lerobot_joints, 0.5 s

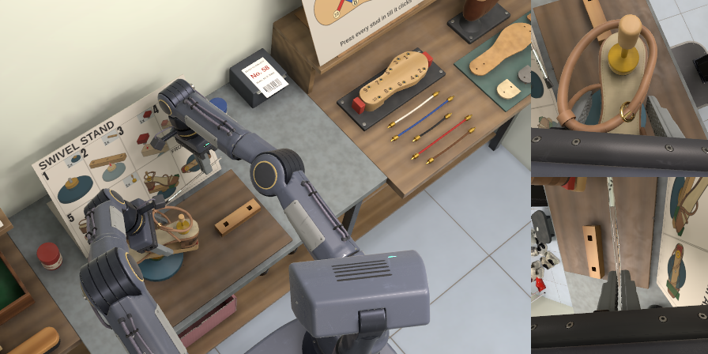R joints 1 82 19 19 -38 106 -85, 614 -186 933, -41 -3 -91, 91 6 -41, 4. L joints -13 61 -5 74 16 58 66, 525 1 927, -22 -45 -87, -90 43 0, 70. Torso joints 589. Base. Camera -161 325 2590, 35 -32 -88, -62 -78 4
{"right_j1.pos": 1.0, "right_j2.pos": 82.2, "right_j3.pos": 18.9, "right_j4.pos": 18.8, "right_j5.pos": -37.6, "right_j6.pos": 106.1, "right_j7.pos": -85.5, "right_grip.pos": 4, "left_j1.pos": -12.7, "left_j2.pos": 60.6, "left_j3.pos": -5.2, "left_j4.pos": 73.9, "left_j5.pos": 16.3, "left_j6.pos": 57.9, "left_j7.pos": 66.5, "left_grip.pos": 63, "t1.pos": 588.8, "forward.pos": 0.0, "left.pos": 0.0, "turn_left.pos": 0.0}

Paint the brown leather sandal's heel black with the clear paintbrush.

{"right_j1.pos": 1.0, "right_j2.pos": 82.2, "right_j3.pos": 18.9, "right_j4.pos": 18.8, "right_j5.pos": -37.6, "right_j6.pos": 106.1, "right_j7.pos": -85.5, "right_grip.pos": 0, "left_j1.pos": -11.9, "left_j2.pos": 60.6, "left_j3.pos": -5.2, "left_j4.pos": 73.3, "left_j5.pos": 16.0, "left_j6.pos": 58.7, "left_j7.pos": 65.6, "left_grip.pos": 63, "t1.pos": 588.8, "forward.pos": 0.1, "left.pos": -0.1, "turn_left.pos": 0.0}
